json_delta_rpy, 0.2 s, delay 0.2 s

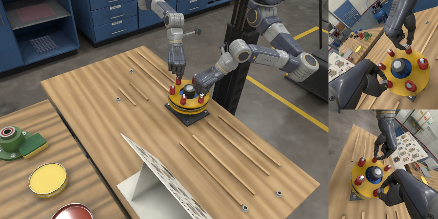R 468 136 158, -1 1 -100, 49 87 0, 2, tips 13 35 124, 16 60 125, 6 45 63, -11 43 56, -22 42 51. L 464 284 158, 0 -1 -100, -90 44 0, 1, tips 13 -35 124, 18 -57 125, 7 -45 63, -10 -43 56, -22 -42 51. Base. Camera 1129 872 896, -45 -56 -70, -80 59 4

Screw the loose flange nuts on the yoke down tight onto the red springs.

{"right": {"position": {"x": 0.1, "y": 0.9, "z": 0.0}, "rotation": {"roll": -0.3, "pitch": 0.0, "yaw": -7.1}, "grip": 0.00}, "left": {"position": {"x": 0.9, "y": 0.2, "z": 0.0}, "rotation": {"roll": 0.4, "pitch": -0.2, "yaw": -7.2}, "grip": 0.00, "thumb": {"thumb_x": -1.6, "thumb_y": 0.1, "thumb_z": -0.9}}}
